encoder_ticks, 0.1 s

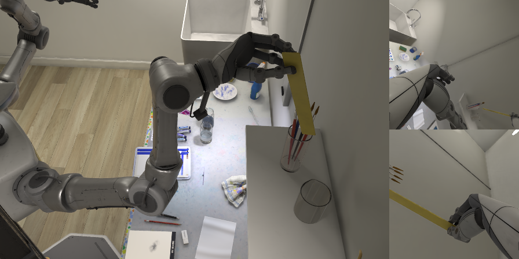R joints 98 76 -14 74 37 -71 -68, 554 -670 439, 52 -85 7, 82 52 22, 0, tips 17 39 134, 25 54 135, 7 54 134, -12 53 132. L joints 82 57 -1 122 88 -81 144, 483 107 277, 4 -100 2, -94 -3 34, 104, tips 9 10 133, 25 -112 135, 7 -113 135, -11 -113 131. Torso joints 849. Camera 53 -975 894, 42 50 -76, 76 -65 -1
3162,2916,1884,2888,2469,1235,1280,0,17,39,134,25,54,135,7,54,134,-12,53,132,2986,2694,2037,3439,3051,1128,3682,104,9,10,133,25,-112,135,7,-113,135,-11,-113,131,849

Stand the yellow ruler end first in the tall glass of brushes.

3277,2875,1821,2761,2533,1205,1169,0,16,52,129,23,46,132,6,52,133,-11,50,130,2987,2694,2037,3439,3052,1128,3682,104,9,10,133,25,-112,135,7,-113,135,-11,-113,131,849
